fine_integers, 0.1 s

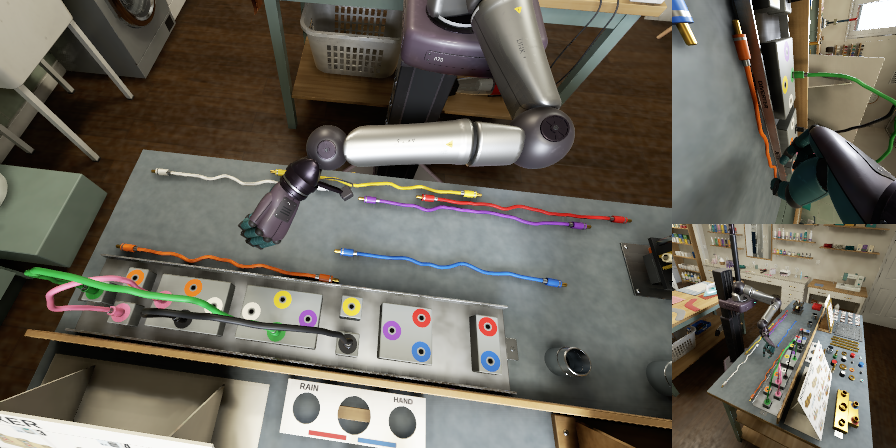R 525 -372 925, 0 -74 -67, 100 0 0, 12, tips 15 28 125, 15 65 125, 7 43 75, -10 40 66, -21 39 60. Base. Camera 751 -175 1506, -41 -5 -91, -13 99 1
52518,-37236,92468,17290,17250,-7713,1153,1508,2782,12454,1519,6538,12537,655,4332,7453,-978,4011,6646,-2134,3908,6003,0,0,0

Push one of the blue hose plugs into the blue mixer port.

52528,-37252,92460,17305,17254,-7703,1171,1519,2762,12457,1500,6566,12536,651,4324,7453,-980,4014,6651,-2113,3908,6012,3,2591,-3
